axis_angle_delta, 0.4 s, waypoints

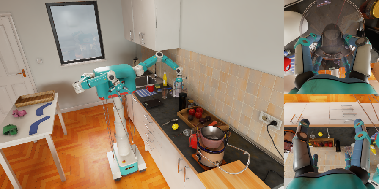R 433 -6 394, 1 43 -90, -70 65 31, 126, tips 0 -73 123, 72 0 123, 0 72 123, -72 0 123. L 147 731 208, 0 1 -100, 87 50 0, 81, tips 0 46 123, 43 0 123, 0 -49 123, -52 0 123. Base. Camera 1811 -330 1046, -85 30 -43, 36 93 -6

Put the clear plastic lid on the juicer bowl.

right position: 0.0 0.0 0.0
left position: 1.0 -1.2 12.8; rotation: -0.20 -0.08 -0.98 5.1; gripper: 6.7; thumb: 0.0 -2.8 -0.7; index: -4.3 0.0 -1.8; middle: 0.0 4.5 -1.5; ring: 4.6 0.0 -1.3
base: 0.0 0.0 0.0
